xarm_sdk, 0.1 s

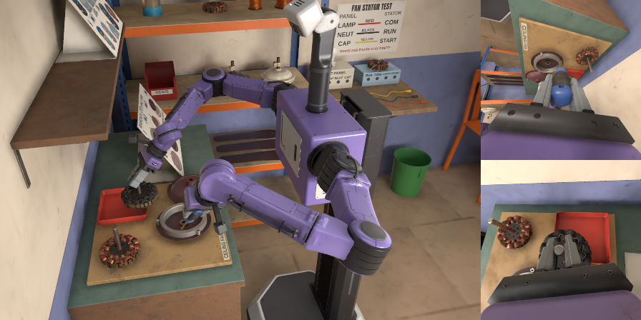R 643 -120 157, 65 14 -75, 22 -98 0, 19. L 466 237 287, 25 -53 -81, 97 14 21, 33. Base. Camera 510 1072 988, -17 -82 -55, -98 21 -1
right.set_servo_cartesian([642.8, -120.0, 156.9, 180.0, -41.8, 12.4])
right.set_gripper_position(173)
left.set_servo_cartesian([466.2, 236.9, 287.2, 165.8, 33.1, 90.5])
left.set_gripper_position(302)
base.move(0.0, 0.0, 0.0)

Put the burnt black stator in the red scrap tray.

right.set_servo_cartesian([684.4, -150.2, 158.7, 179.9, -42.0, 8.8])
right.set_gripper_position(0)
left.set_servo_cartesian([464.7, 237.3, 288.0, 165.7, 33.2, 90.4])
left.set_gripper_position(0)
